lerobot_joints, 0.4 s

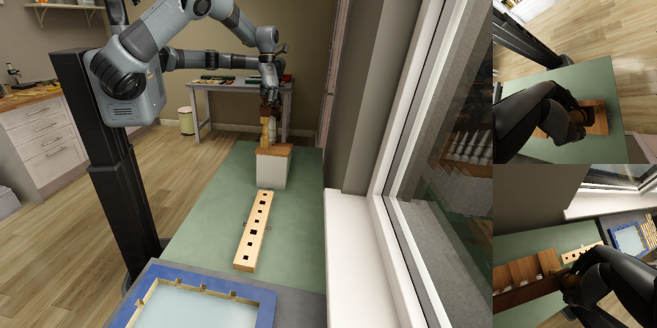R joints 130 28 -115 85 136 -75 135, 550 48 429, -18 44 -88, 19 -86 -47, 34, tips 17 20 124, 26 70 124, 6 71 125, -14 42 56. L joints 66 56 -61 61 92 -92 -151, 663 392 283, 47 4 -88, 85 23 47, 32, tips 16 -22 123, 25 -68 124, 6 -72 125, -14 -43 57. Torso joints 755. Base. Camera 391 -958 703, 6 86 -50, 100 -8 -2
{"right_j1.pos": 129.6, "right_j2.pos": 28.1, "right_j3.pos": -114.7, "right_j4.pos": 84.9, "right_j5.pos": 136.0, "right_j6.pos": -75.2, "right_j7.pos": 135.4, "right_grip.pos": 35, "right_thumb_x.pos": 17.5, "right_thumb_y.pos": 20.2, "right_thumb_z.pos": 123.9, "right_index_x.pos": 25.7, "right_index_y.pos": 70.2, "right_index_z.pos": 124.1, "right_middle_x.pos": 5.6, "right_middle_y.pos": 70.9, "right_middle_z.pos": 124.8, "right_ring_x.pos": -13.5, "right_ring_y.pos": 42.4, "right_ring_z.pos": 56.2, "left_j1.pos": 65.6, "left_j2.pos": 56.5, "left_j3.pos": -61.2, "left_j4.pos": 61.0, "left_j5.pos": 92.2, "left_j6.pos": -92.4, "left_j7.pos": -151.4, "left_grip.pos": 33, "left_thumb_x.pos": 16.2, "left_thumb_y.pos": -21.8, "left_thumb_z.pos": 123.4, "left_index_x.pos": 25.5, "left_index_y.pos": -68.3, "left_index_z.pos": 123.6, "left_middle_x.pos": 5.6, "left_middle_y.pos": -71.6, "left_middle_z.pos": 124.8, "left_ring_x.pos": -13.6, "left_ring_y.pos": -43.2, "left_ring_z.pos": 56.7, "t1.pos": 754.7, "forward.pos": 0.0, "left.pos": 0.0, "turn_left.pos": 0.0}

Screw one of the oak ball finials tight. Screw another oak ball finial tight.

{"right_j1.pos": 124.3, "right_j2.pos": 31.0, "right_j3.pos": -108.8, "right_j4.pos": 86.8, "right_j5.pos": 122.4, "right_j6.pos": -71.8, "right_j7.pos": 89.8, "right_grip.pos": 49, "right_thumb_x.pos": 17.0, "right_thumb_y.pos": 14.8, "right_thumb_z.pos": 123.8, "right_index_x.pos": 26.7, "right_index_y.pos": 77.6, "right_index_z.pos": 124.6, "right_middle_x.pos": 5.6, "right_middle_y.pos": 77.8, "right_middle_z.pos": 124.7, "right_ring_x.pos": -13.5, "right_ring_y.pos": 41.7, "right_ring_z.pos": 61.9, "left_j1.pos": 65.6, "left_j2.pos": 56.3, "left_j3.pos": -60.9, "left_j4.pos": 60.8, "left_j5.pos": 93.4, "left_j6.pos": -84.4, "left_j7.pos": -100.9, "left_grip.pos": 48, "left_thumb_x.pos": 16.6, "left_thumb_y.pos": -15.7, "left_thumb_z.pos": 123.4, "left_index_x.pos": 26.7, "left_index_y.pos": -79.4, "left_index_z.pos": 124.8, "left_middle_x.pos": 5.6, "left_middle_y.pos": -77.8, "left_middle_z.pos": 124.8, "left_ring_x.pos": -13.6, "left_ring_y.pos": -42.2, "left_ring_z.pos": 61.7, "t1.pos": 754.7, "forward.pos": 0.0, "left.pos": 0.0, "turn_left.pos": 0.0}
